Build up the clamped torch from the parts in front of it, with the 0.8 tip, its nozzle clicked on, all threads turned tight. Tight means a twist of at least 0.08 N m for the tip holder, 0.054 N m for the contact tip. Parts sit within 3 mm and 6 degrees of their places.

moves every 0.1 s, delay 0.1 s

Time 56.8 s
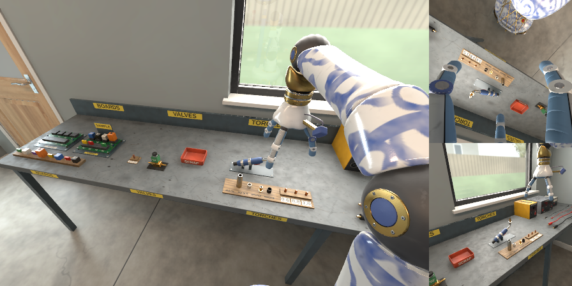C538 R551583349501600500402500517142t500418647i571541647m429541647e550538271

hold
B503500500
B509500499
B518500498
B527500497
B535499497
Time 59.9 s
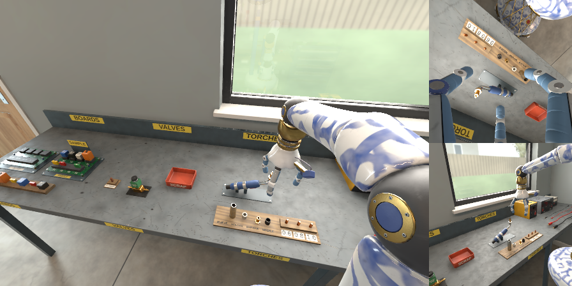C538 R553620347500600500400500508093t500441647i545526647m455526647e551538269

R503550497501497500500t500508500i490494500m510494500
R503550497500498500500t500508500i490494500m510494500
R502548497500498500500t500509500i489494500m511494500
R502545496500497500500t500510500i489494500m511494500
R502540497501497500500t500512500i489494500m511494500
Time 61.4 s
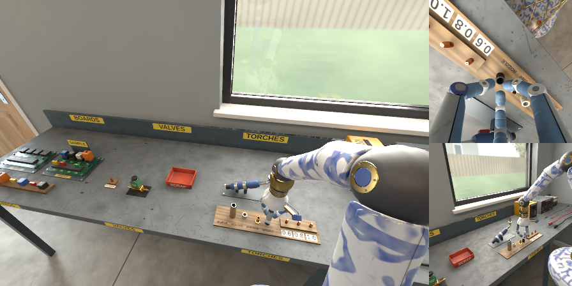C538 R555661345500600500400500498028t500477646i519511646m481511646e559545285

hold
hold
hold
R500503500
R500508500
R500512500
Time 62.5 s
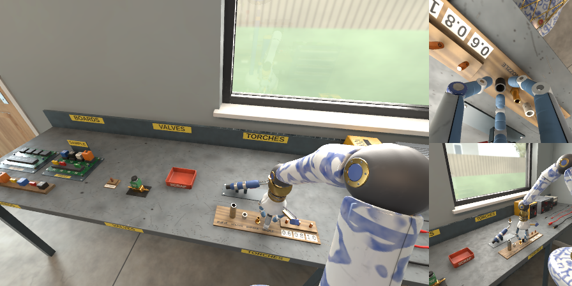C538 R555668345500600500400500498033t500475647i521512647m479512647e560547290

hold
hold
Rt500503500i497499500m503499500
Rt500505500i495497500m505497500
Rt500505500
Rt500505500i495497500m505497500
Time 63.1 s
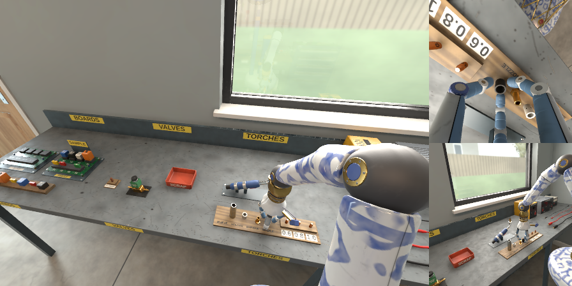C538 R555669345500600500400500498024t500480647i517510647m483510647e560548290

Rt500505500i495497500m505497500
Rt500505500i495497500m505497500
Rt500503500i497498500m503499500
Rt500503498i495497497m505497497
Rt500506496i491495494m509495494
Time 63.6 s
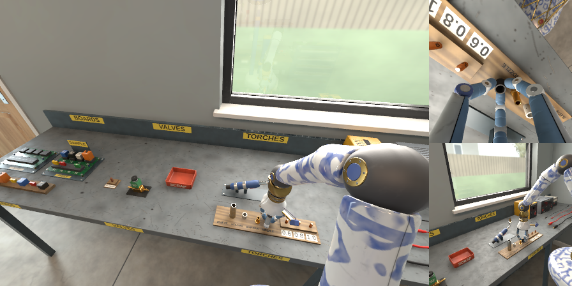C538 R555669345500600500400500498017t500483647i514508647m486508647e560548290

Rt500509495i488493493m512493493
R500499500i489494494m511494494
R501497500
R501493500
R500488501500501500500
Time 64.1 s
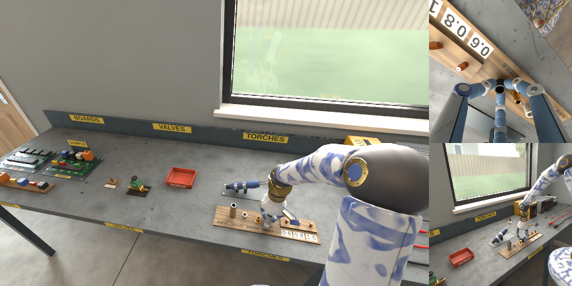C538 R555668345500600500400500498016t500483646i514508646m487508646e560547289

R500484503
R501478507500501500500
R502472511500502500500
R504467517500502500500
R505465522500502500500
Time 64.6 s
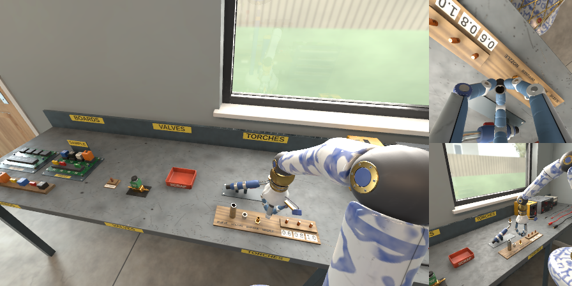C538 R556654350500600500400500501016t500484646i513508646m487508646e558544285

R505464528
R506463532500501500500m509493495
R506463533500502500500
R506464532
R506467531500501500500
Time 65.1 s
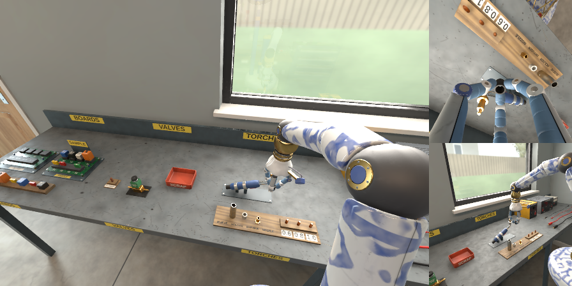C538 R559632368500600500400500504016t500484646i513508646m487508646e559547289

R506471529500502500500
R505479525
R505487522500501499500
R503499516500502499500
R502507509
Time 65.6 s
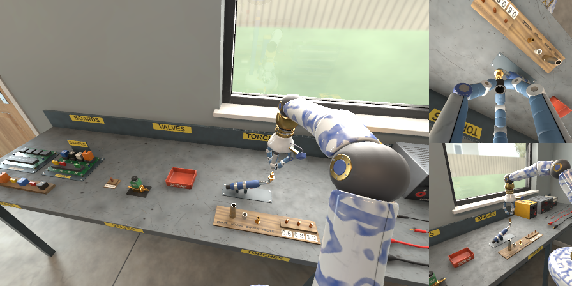C538 R562625378500600500400500507016t500484646i513508646m487508646e560553298

R500507503
R500505500
hold
hold
hold
hold
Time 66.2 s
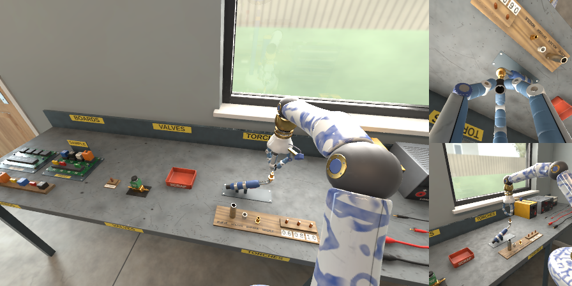C538 R562627379500600500400500507016t500484646i513508646m487508646e561554299

hold
R500501500
R499503499500500501500
R499505498
R500506498
R500506500
R500505500
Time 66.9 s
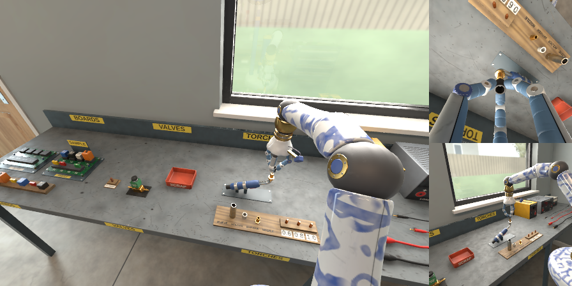C538 R562630379500600500400500507016t500484646i513508646m487508646e561554299

R500505500i491493495
R500505500
R500506500
R500506500
R500505500
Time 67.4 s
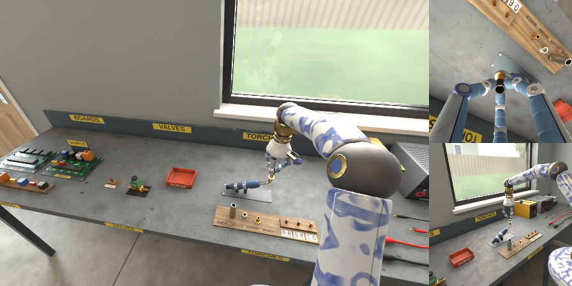C538 R562633379500600500400500507016t500483646i514507646m487508646e561555300

R500505500
R500506499
R500506500
R500505500
R500505500
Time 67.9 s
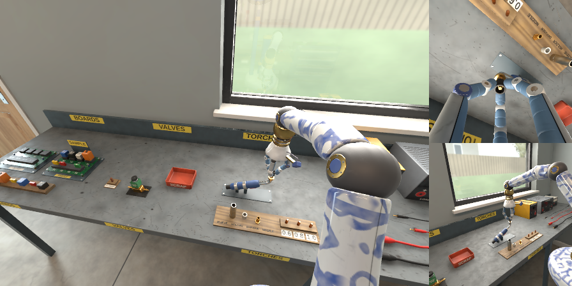C538 R561636379500600500400500507016t500483646i514507646m487508646e561555300

R500506500
R500506500
R500505500
R500505500
R500504500
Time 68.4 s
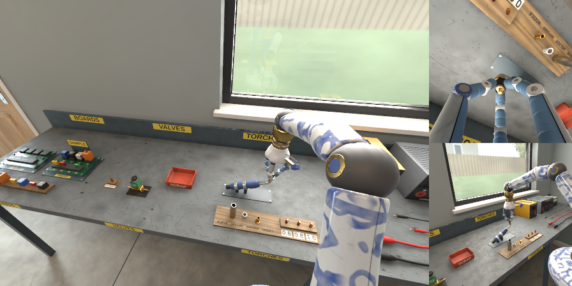C538 R562639379500600500400500507015t500484646i514507646m487508646e562556301

R500500500i490495495m508493495
hold
hold
hold
hold
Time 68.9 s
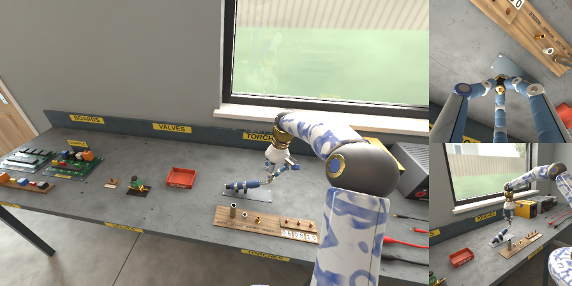C538 R562638379500600500400500507017t500483646i514508647m486508646e562556301

hold
Rt500507497i491495496m507494496
Rt500503499i496498499m503497499
Rt500499500i501500500m499500500
Rt500499500i501501500m499501500
Rt500498500i502501500m498501500
Rt500498500
Rt500495500i504503500m496502500
Ri505503500m495503500
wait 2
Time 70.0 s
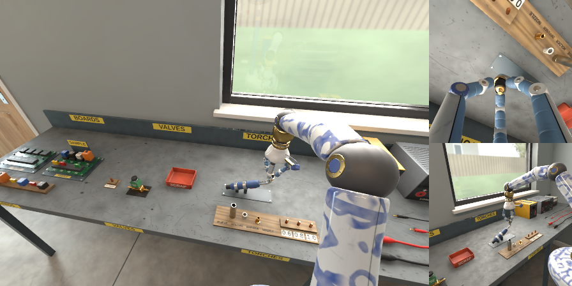C538 R562639379500600500400500507029t500477646i519511647m481511646e562556301

R500499500
R500495499500499500500
R500489499500497500500t500501500i498499500m501500500
R499482498500495500500t500502499i497498499m503499499
R498476496500493500500t500501500i499500500m501500500
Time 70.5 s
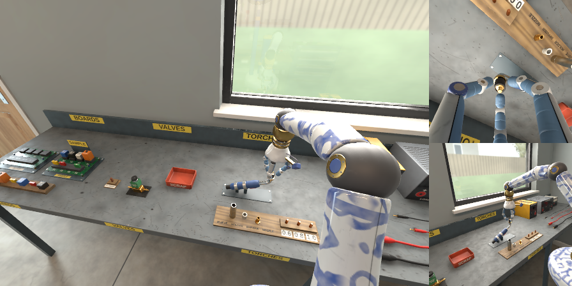C538 R561636378500600500400500504030t500477646i520511647m480511646e561554300

R493480485500493500500t500501499i498499499m502499499
R487489473500493500500t500504499i494497498m505497498
R482504464500492500500t500499500i499500500m499500500
R480520460500492500500t500502500i497498499m503498499
R481529460500493500500t500498501i503501501m498501501
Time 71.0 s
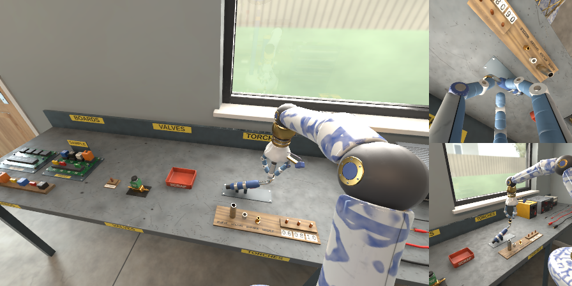C538 R555632366500600501400500490023t500479646i516509645m483510645e558545287

R481531461499493501500t500501500i499499500m501500500
R483532466499493501500t500500501i503501501m498501501
R487533474500492500500i502501501
R490531482500492500500
R494528488499493500500
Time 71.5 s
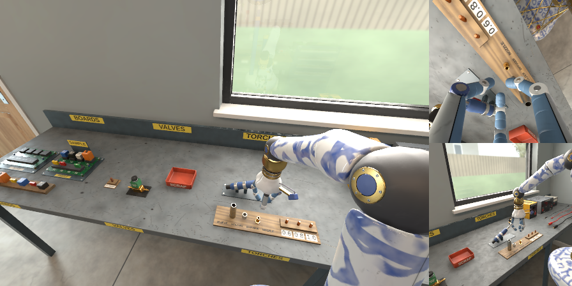C538 R546651348500600501403500475025t500479647i518510646m482510646e555542282

R497522494500493500500
R498516498500493501500
R499510499500495501500
R500506500
hold
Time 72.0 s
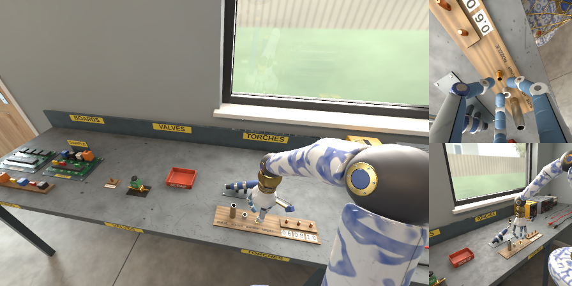C538 R545659346499600500406499466026t500479647i518510647m482510646e557544285

hold
hold
R501504500
R502509500500500499500
R501513500
R500515500
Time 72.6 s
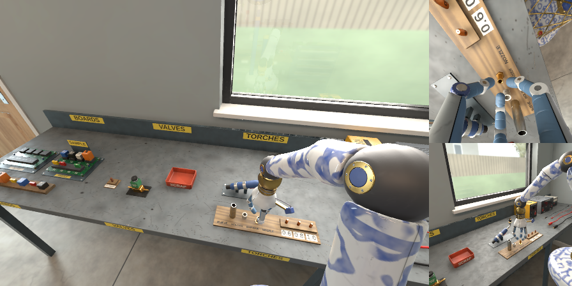C538 R545662346500600500406500466026t500479647i518510647m482510646e557546288

R501514499
R501511499
R500506500
R499503500
R500502500
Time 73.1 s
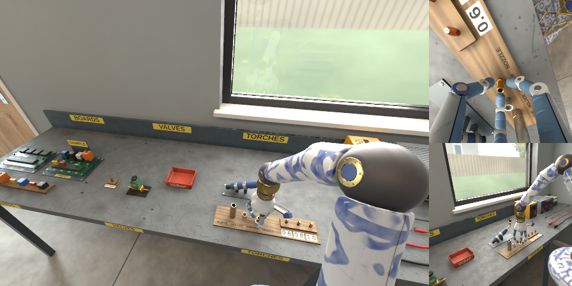C538 R546668346500600500406500466026t500479647i518510647m482510646e558548291

hold
hold
Rt500503500i497499500m501499501
Rt500505500i496498500m503498501
Rt500505500i495498500m504498500
Rt500505500i495497500m505497500
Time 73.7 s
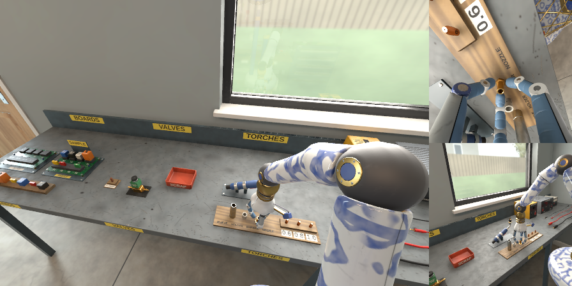C538 R546668346500600500406500466021t500483647i516509647m483510647e558548291

Rt500505500i495497500m505497500
Rt500505500i495497500m505497500
Rt500505500i495497500m505497500
Rt500501499i498499499m502499499
Rt500504497i494497496m506497496
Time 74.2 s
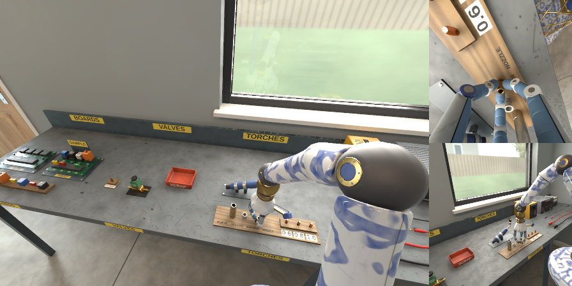C538 R546668346500600500406500466010t500488648i511506648m488507648e558548291

Rt500507496i490494494m510494494
R500499500t500510495i488493493m512493493
R500496500500498500500t500509496m511494494
R500493500500495500500i489494494
R500489501500491500500
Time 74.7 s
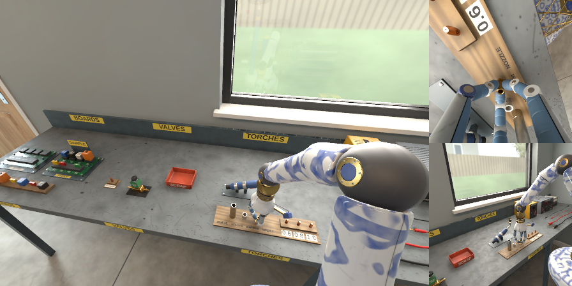C538 R546666346500600500407500463008t500489646i510506647m489506647e558547290

R501484503500488500500
R504477507500487500500
R505472511500488500500
R508468516500488500500
R511465522500488500500
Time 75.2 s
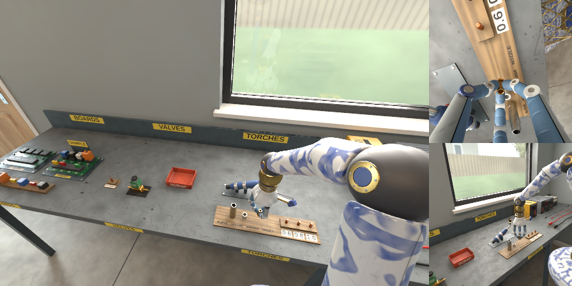C538 R547656350500600500417500445008t500489646i510506647m489506647e559545286

R514463527500487500500
R515463530500487500500
R516463531500488500500
R516465531500488500500
R515468529500488500500
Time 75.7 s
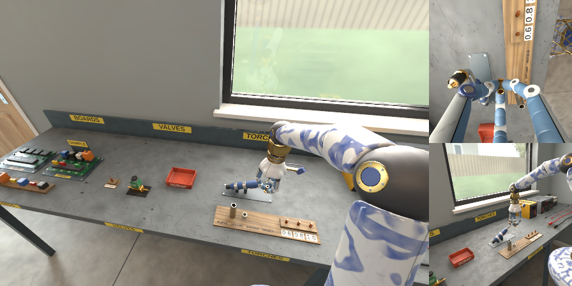C538 R555635364500600500432500427008t500489646i510506647m489506647e563548289

R513472527500488500500
R512480524500488500500i490493494
R511488521500487500500
R507499515500487500500
R503507508501488500500
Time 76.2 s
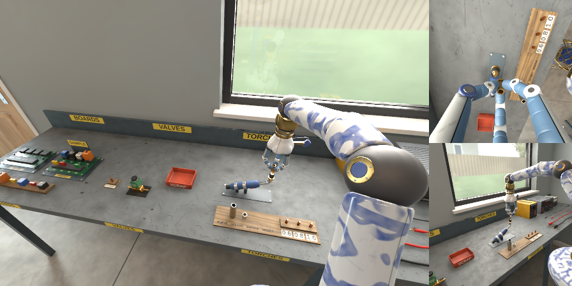C538 R561624377500600499451499413008t500489646i510506647m489506647e567555298

R501508503501493499500
R501504501
R500502500
hold
hold
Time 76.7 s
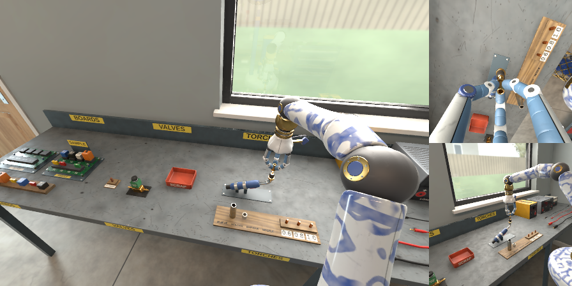C538 R562627379501600500459500409008t500489646i510506647m489506647e567556299

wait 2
R500501500
R500503500500500501500
R500505500
R500505499
R500505499
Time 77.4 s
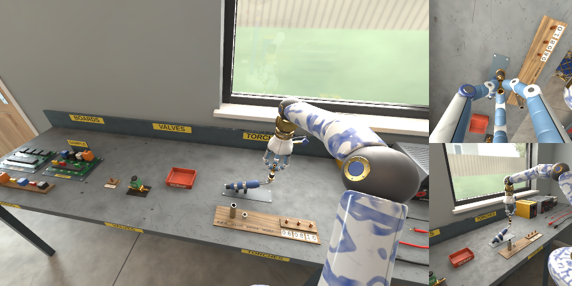C538 R562629378500600500459500409008t500489646i510506647m489506647e568556299

R500505500
R500504500
R499503500
R500503500
R500504500
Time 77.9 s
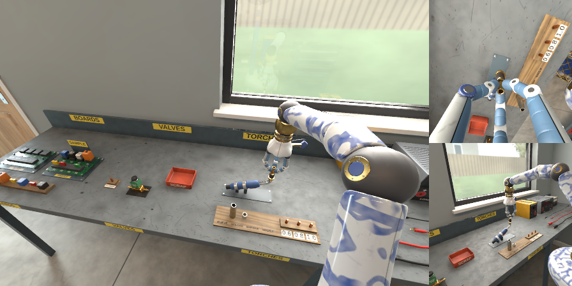C538 R562631378500600500459500409008t500489646i510506647m489506646e568556299

R500504500
R500499500
hold
hold
hold
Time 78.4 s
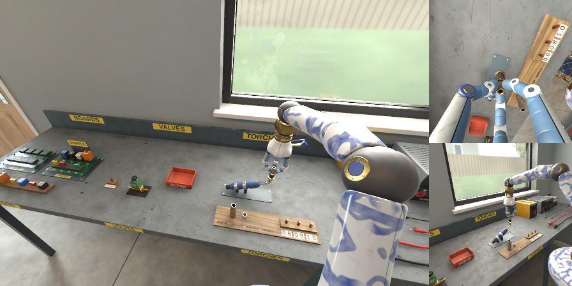C538 R562631378500600500459500409008t500489646i510506646m489506646e568556299

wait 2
R500500500500523500500
R500500500499546500500
R500500500499555500500
R500500500499555499500i489494494m509493495
R500500499500556499500
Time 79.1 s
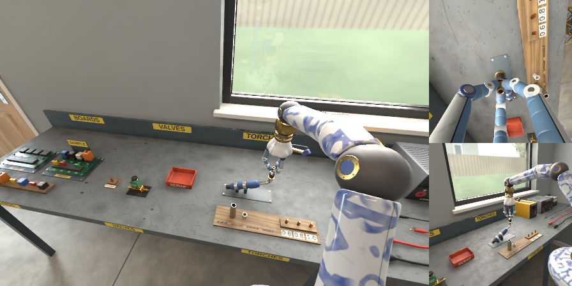C538 R562631378500600500404500471008t500489646i511505646m489506646e564555299

R500500499500556499500
R500500499499555500500
R500501500499555500500
R500501500500556499500
R500500500500556499500
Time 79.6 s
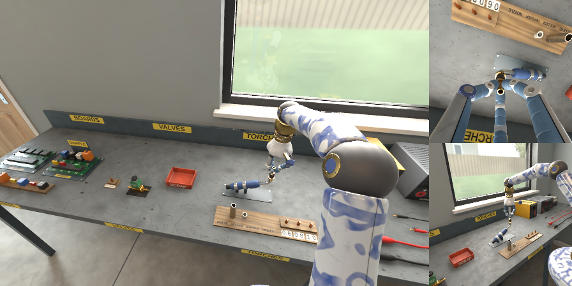C538 R562631378500600500420500559008t500489646i510505646m489506647e558553299

R500500500500556500500
R500501500500555500500
R500501500499556500500
R500500500499555500500
R500500500500555499500
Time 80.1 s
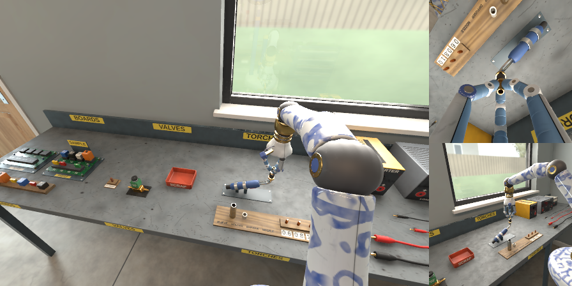C538 R562631378499600500510500599008t500489646i510505646m489506647e552553300

R500501500500556499500i488495493m509492494
R500501500500556499500
R500500500500555500500
R500500500500555500500
R500501500500556499500
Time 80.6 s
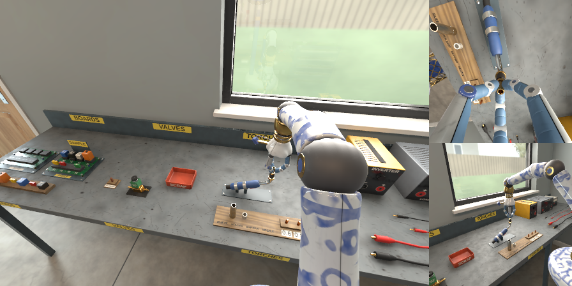C538 R562631378499600500591501542008t500489646i510506646m489506646e547553301

R500500500500556499500
R500500500500556499500
R500501500500555500500
R500500500500556500500
R500500499500556499500
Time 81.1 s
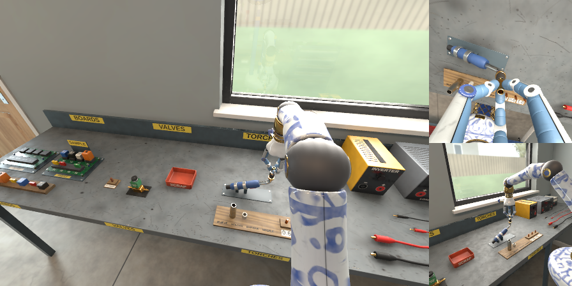C538 R562631379499600500576500434008t500489646i510506646m489505646e542554302

R500501500500555499500i490494494m510494494
R500500500500555499500
R500500500500552499500t500507497i492495496m508495496
R500500500500532500500t500502499i497499499m503498499
R500500499500512500500t500499500i500501500m499500500
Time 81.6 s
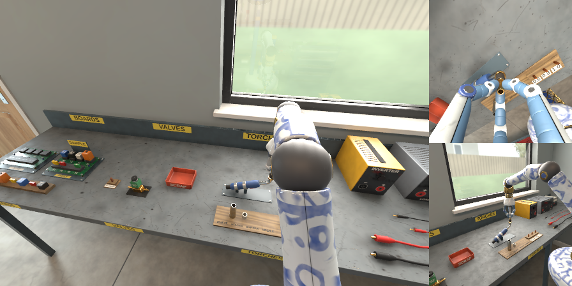C538 R562631379500600500506500400008t500488647i511506647m489506647e537555303

Rt500499500i501501500
Rt500498500m498500500
Rt500498500i502501500m497501500
Rt500495500i504503500m496502500
hold
Rm498502500
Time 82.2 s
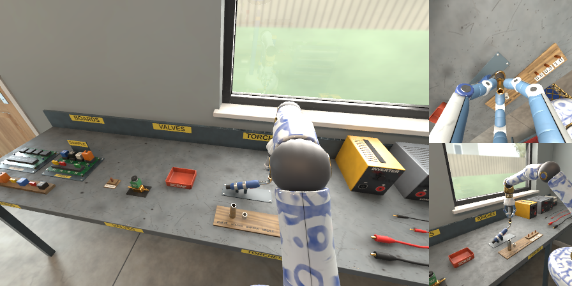C538 R562631378500600500505500400019t500482647i515509647m484508647e537555303

hold
R500500500500496500500
R500500500500477500500
R500500500500456501500
R500500500500446501500
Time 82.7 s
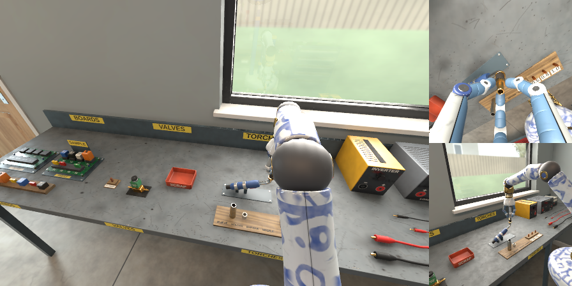C538 R562631378500600500537500407021t500482647i516509647m484509647e539555303

R501499500500444500500
R500499500500444500500
R500500500500444501500
R500500500500443501500
R500500500500443501500
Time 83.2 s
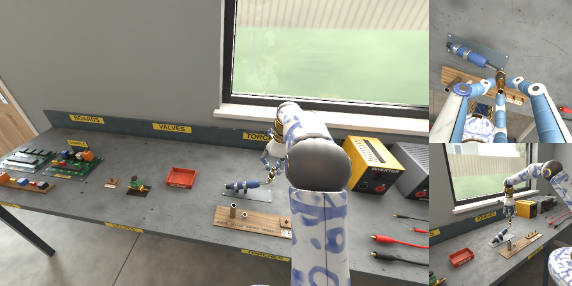C538 R562631378500600500600500497021t500482647i516509647m484509647e544553301

R500500500500444501500
R500500500500444501500
R500499500500444501500
R500499500500444500500
R500500500500444500500
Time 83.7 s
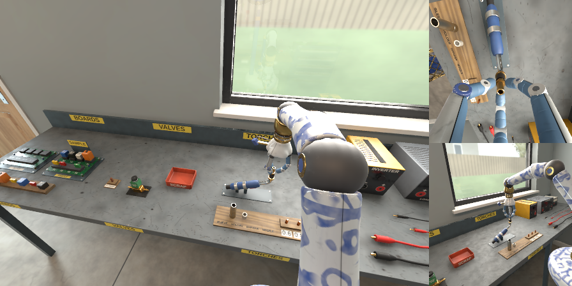C538 R562631379500600500561500579021t500482647i516509647m484509647e549553301

R500500500500445501500
R501500500500444501500
R501500500500443501500
R500500500500444500500
R499500500500445500500
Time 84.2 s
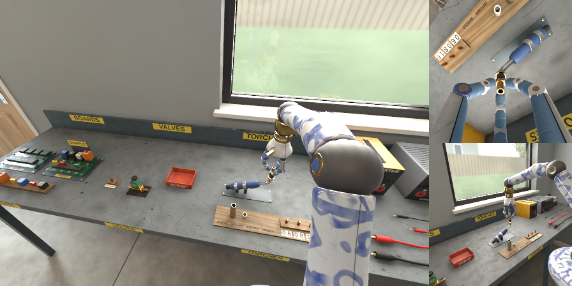C538 R562631379500600500453500588021t500482647i516509647m484509647e555553300

R499500500500444501500
R500499500500444501500
R501500500501444501500
R500500500501444501500
R500500500500444500500
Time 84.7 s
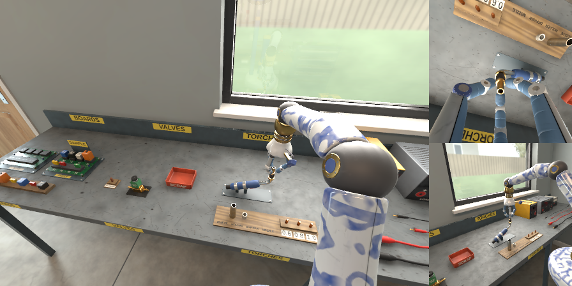C538 R562631379499600500400499504021t500482647i516509647m484509647e560554300

R500499500500444500500
R500499499501444500500
R500500499501444501500t500504500i497498500m503499500
R500500500500443501500t500506500i495497500m505498500
R501500501500448500500t500506500
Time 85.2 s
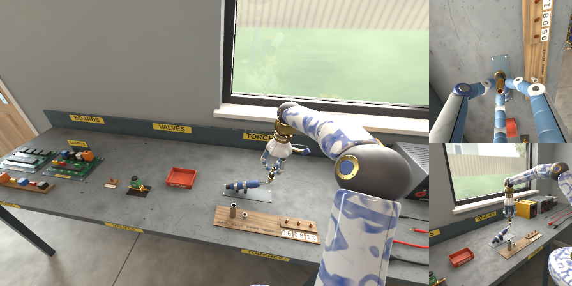C538 R562631378499600500439499421016t500485647i514508647m486509647e566556299

R500500500501467500500t500506500i495497500m505497500
Rt500506500i495497500m505497500
Rt500502499i498499499m502499499
R500500500t500505497i494496496m505497497
R500500500500504500500t500508495i490494493m509495494
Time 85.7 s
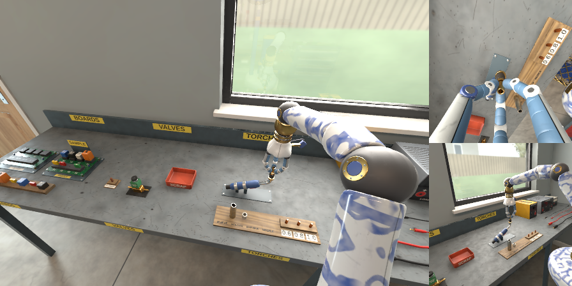C538 R562631379500600500464500407009t500488647i511507647m489507647e567556299

R500500500500523500500t500510494i488493492m511494493
R500500500499544500500t500508496i491494495m509495495
R500499500499555500500t500507497i492496496m507495496
R500499500500556499500t500507496i490496495m508494495
R500500499500556499500t500508496i488495494
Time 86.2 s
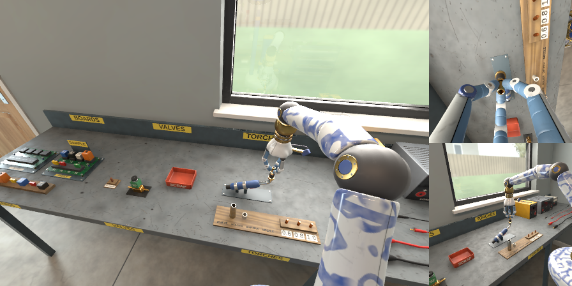C538 R562631379500600500410500457008t500489647i511506647m490507646e563555299

R500500500499556500500t500509495m509493494
R500499500499557500500
R499500500499556499500
R499500500500556499500
R500500500500556499500
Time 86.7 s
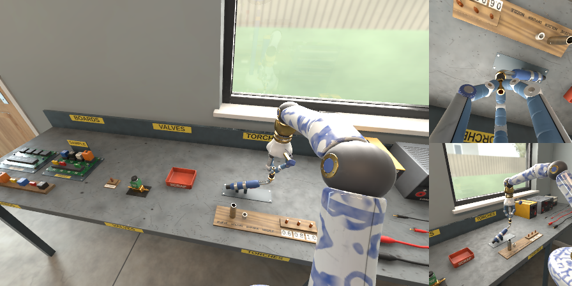C538 R562632378500600500424500565008t500489646i511506647m490506646e557553300

R500500500500556500500e494499501
R500500500500556500500
R500499500500556500500
R500500501499556499500
R500500501499556499500
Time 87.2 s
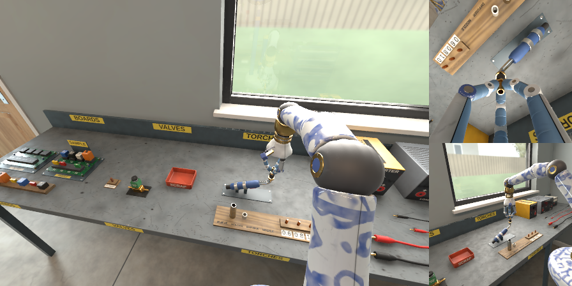C538 R562632379500600499518501598008t500488646i511505647m490506646e553553301

R500500500500556499500
R500500500501556499500
R500500500500556500500
R500500500500557500500
R500500500500557499500
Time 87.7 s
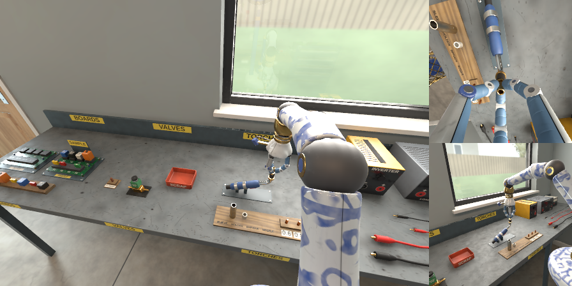C538 R562632378499600500594501533008t500489646i511506647m490506646e547553301

R500499500500556499500
R501500500500556499500
R501500500500556499500
R501500500500556499500
R501500500500556500500
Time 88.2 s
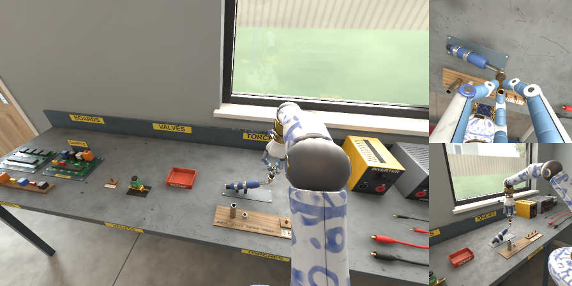C538 R562632378500600500583500444008t500489646i510506646m489506646e542554302

R500500500500556499500
R500500500500556499500
R500499500500552499500t500507497i492496495m507495496
R500499500500533500500t500502499i497499499m502498499
Rt500499500i501500500m499500500
